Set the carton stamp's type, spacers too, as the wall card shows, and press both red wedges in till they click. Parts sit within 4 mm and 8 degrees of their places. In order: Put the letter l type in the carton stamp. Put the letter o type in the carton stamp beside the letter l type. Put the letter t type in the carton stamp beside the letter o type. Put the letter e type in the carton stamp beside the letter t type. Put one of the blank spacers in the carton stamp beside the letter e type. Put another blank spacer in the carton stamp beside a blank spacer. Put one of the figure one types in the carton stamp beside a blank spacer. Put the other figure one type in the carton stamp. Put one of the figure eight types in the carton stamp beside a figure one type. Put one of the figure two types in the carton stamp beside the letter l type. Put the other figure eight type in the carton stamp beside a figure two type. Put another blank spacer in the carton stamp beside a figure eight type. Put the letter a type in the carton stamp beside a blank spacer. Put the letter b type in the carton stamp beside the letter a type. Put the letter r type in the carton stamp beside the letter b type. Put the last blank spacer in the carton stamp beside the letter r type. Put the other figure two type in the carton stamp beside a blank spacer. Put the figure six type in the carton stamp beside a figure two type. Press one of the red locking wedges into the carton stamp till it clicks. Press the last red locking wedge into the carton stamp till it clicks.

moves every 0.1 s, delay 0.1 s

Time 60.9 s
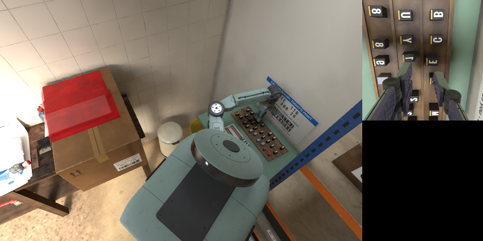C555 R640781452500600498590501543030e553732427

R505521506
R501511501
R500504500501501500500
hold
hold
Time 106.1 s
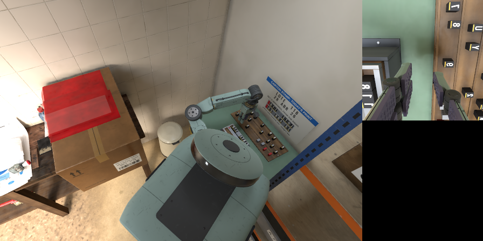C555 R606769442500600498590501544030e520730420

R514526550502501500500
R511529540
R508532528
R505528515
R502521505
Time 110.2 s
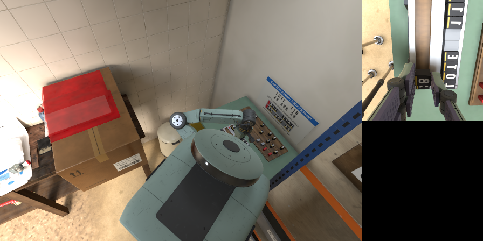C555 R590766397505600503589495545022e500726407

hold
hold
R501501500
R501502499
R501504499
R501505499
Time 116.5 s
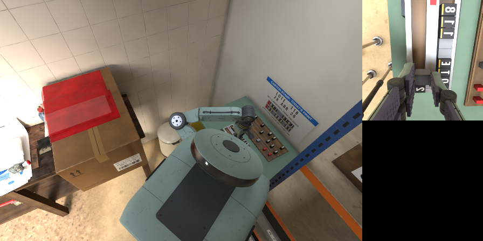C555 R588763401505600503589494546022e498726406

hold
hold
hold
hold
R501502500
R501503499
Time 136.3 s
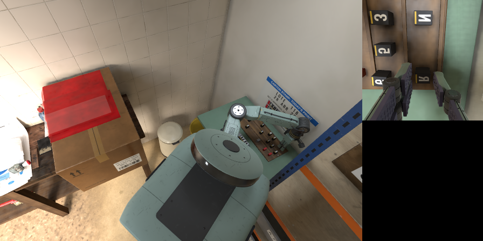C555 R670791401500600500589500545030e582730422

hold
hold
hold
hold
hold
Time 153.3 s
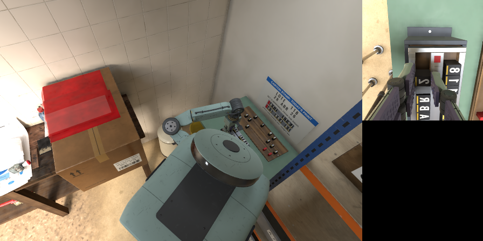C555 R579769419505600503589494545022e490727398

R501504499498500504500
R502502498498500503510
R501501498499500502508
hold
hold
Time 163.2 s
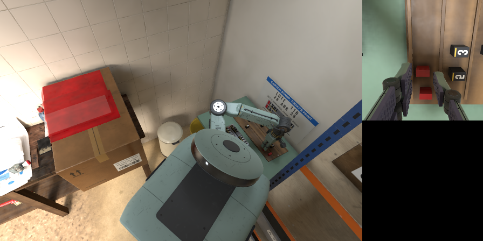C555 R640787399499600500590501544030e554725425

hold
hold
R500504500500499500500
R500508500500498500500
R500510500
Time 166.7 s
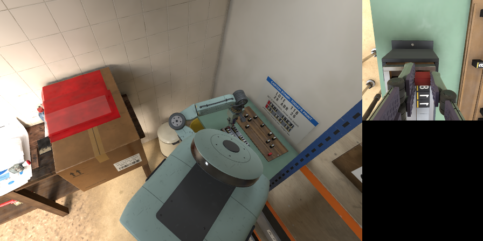C555 R585766431504600502589495545021e498728406

R501502499
R501503498
R501504498
R500505499
R500506500
R500506501
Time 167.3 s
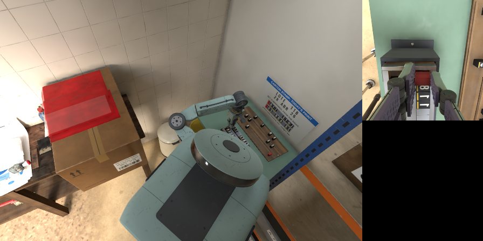C555 R585768430504600502589495545021e498729406

R501505501498499503500
R501504501498499504500
R501502501499500503500
hold
hold
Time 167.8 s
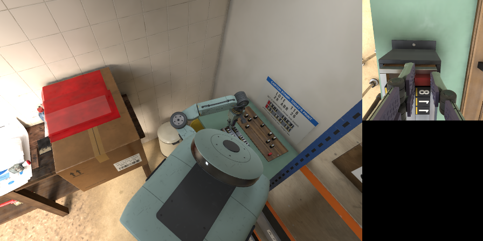C555 R585770430501600500589499546021e500729408

hold
R500503500
R500506500
R500507500
R500508500
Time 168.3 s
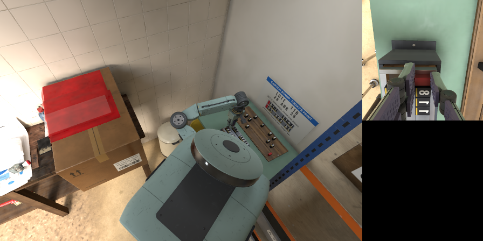C555 R585771430501600500589499546021e500729408

R500509500
R500507500
R500505500
R500502500
R500500500
R500499500
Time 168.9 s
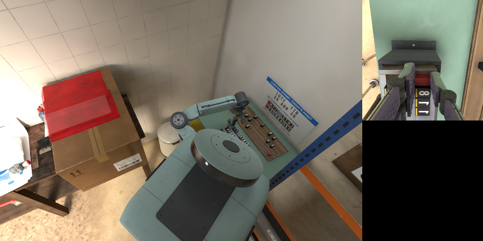C555 R585771430500600500589500546021e500729408

hold
hold
R500499500500500500510
R500499500500500500508
hold
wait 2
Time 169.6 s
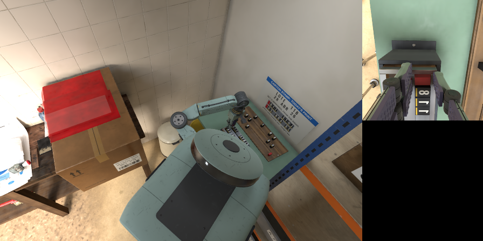C555 R585771430500600500589500546029e500729408

hold
R501491499
R503483498e504489499
R513483491e511485502
R525490484e519486508
R537496476e528485513
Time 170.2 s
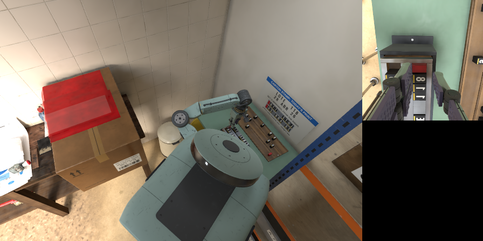C555 R589765428500600500589499546029e502725408

R545498470e536485516
R548501468e541485516
R550505467e545489516
R548510469e548504521
R546514470e549509520
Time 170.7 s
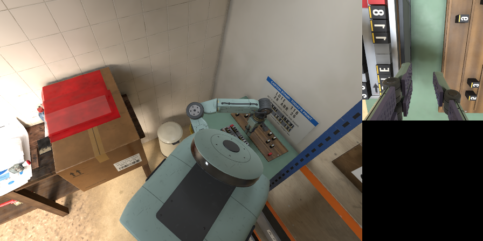C555 R613766412500600501589500546029e522718416

R546518470499501499500e550503514
R546519470e552501509
R546520470e556514511
R545522471e554518509
R535527478
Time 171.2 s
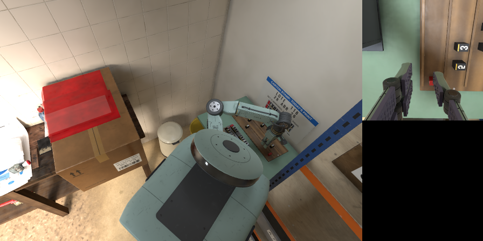C555 R638775396500600500589501545029e550721424

R523529485
R512526492500501499500
R504520498
R500511500
hold
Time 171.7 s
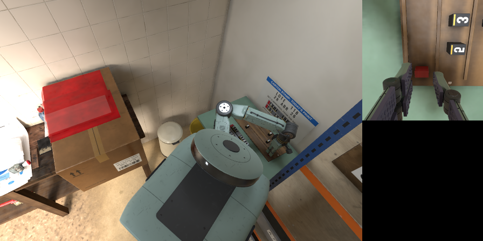C555 R647787390500600500590500544029e564728426

R500500501
hold
hold
hold
R499503499
R499507499501499501500
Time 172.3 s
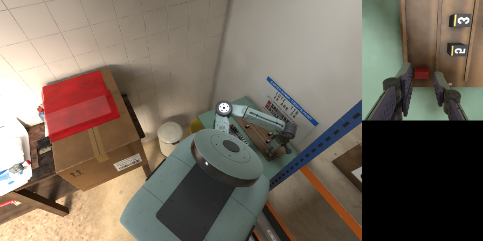C555 R647788390500600500590500544029e563729426

R500510499
R500510499
R500507500
R500503501500500500483
R500501500
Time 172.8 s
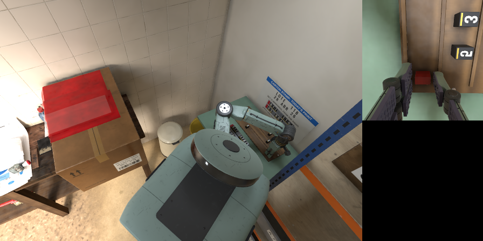C555 R646792390499600500589500545029e564730426

hold
hold
hold
hold
R500498500
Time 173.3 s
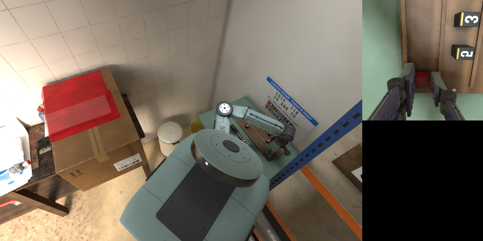C555 R646793390499600500589500545021e564730426

R500487500
R499474501e495487497
R490463505e485482496
R478459511500500500500e473484497
R465460518500500499500e458488497
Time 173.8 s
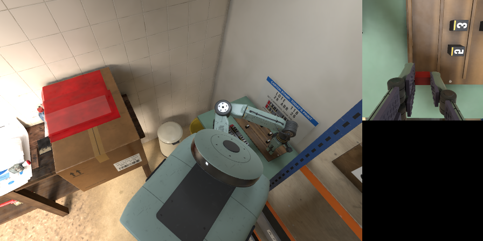C555 R644781391500600501589500545021e562726425

R456466523e449492496
R450469525500500500500
R447471526500500500500
R446478527500500500500
R445486529501499500500
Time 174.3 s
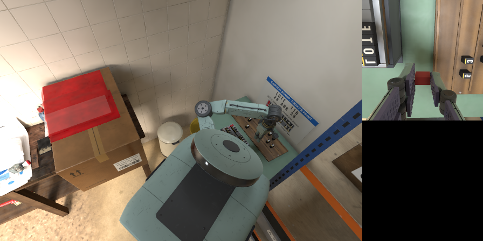C555 R619763404503600501589497545021e535723422

R443493529e440504477
R441498530500500500500e437499468
R442500529500500500500e441496462
R444501528500500500500e449503464
R451504524501500500500e460501466
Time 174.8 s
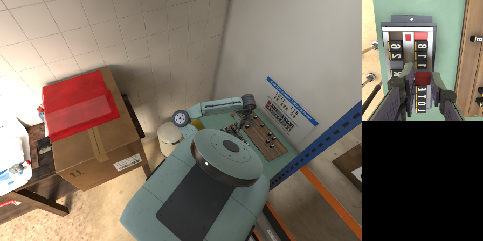C555 R592760417504600502589495545021e503725409

R462508519e470502473
R478513511e482505485
R491516505e492508495
R498512502500500500500e497505499
hold
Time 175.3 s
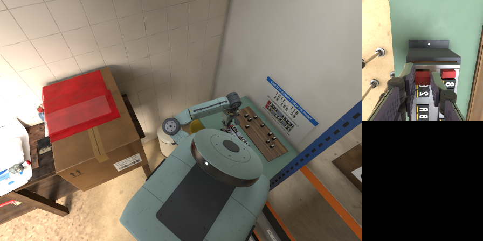C555 R575766426504600502589495545021e489728398

hold
hold
R500501499
R501502498
R502503497
R501504498
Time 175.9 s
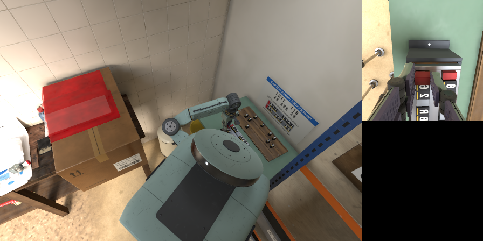C555 R575767426505600503589494545021e489729398

R500505500
R500506500
R501506500499500501500
R501505501498500504500
R501503502498501505500
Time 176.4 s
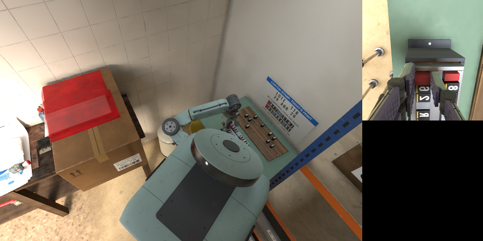C555 R576769425504600502589495545021e489730398

hold
hold
R500503500
R500506500
R500507500
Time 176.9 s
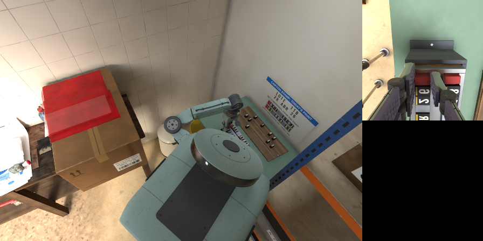C555 R576770426500600500589500545021e491728400

R500509500
hold
hold
R500505499
R500503499
R500501499
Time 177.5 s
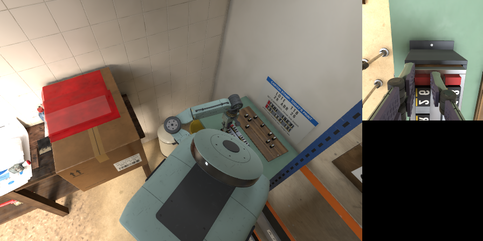C555 R576771426500600500589500545021e491729400

R500499499
hold
hold
R500499499500500500510
R500499499500500500508
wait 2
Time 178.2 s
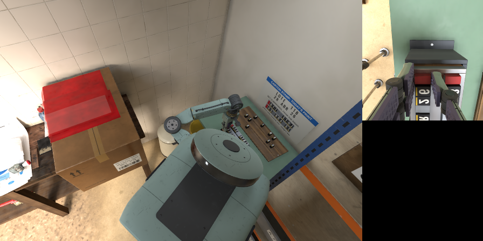C555 R576770425500600500589500545027e491729400

hold
hold
R501489500500500500540
R501477499500500500540
R506465490500500500540e508478497
R512460480500500500540
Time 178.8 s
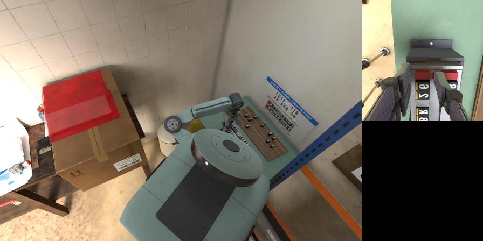C555 R576766425500600500589500545036e492727400

R518463468500500500540
R523467460500500500540e519482507
R523473458499500500540e523489513
R522476460499500500540e524490514
R517482470499500500540e520489509
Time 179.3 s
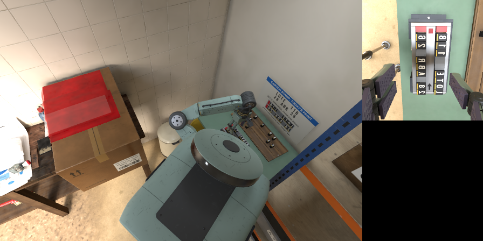C555 R584748411500600501589499545075e500716402

R512487479499500500533e516494508
R506494489e509500506
Re504501503
hold
hold
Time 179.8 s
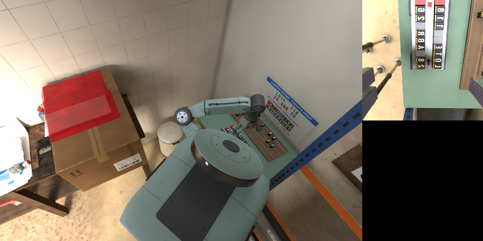C555 R591741399500600500589500545120e507713405

hold
hold
hold
hold
hold
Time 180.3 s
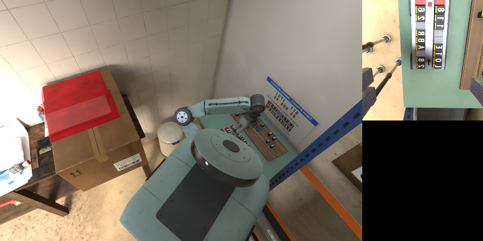C555 R591741399500600500589500545120e507713405

hold
hold
hold
hold
hold
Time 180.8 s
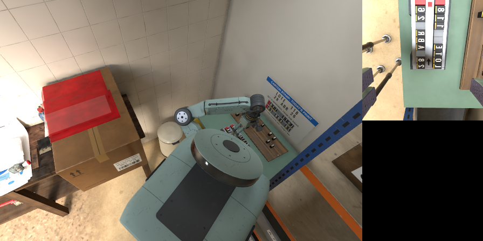C555 R591741399500600500589500545120e507713405

done
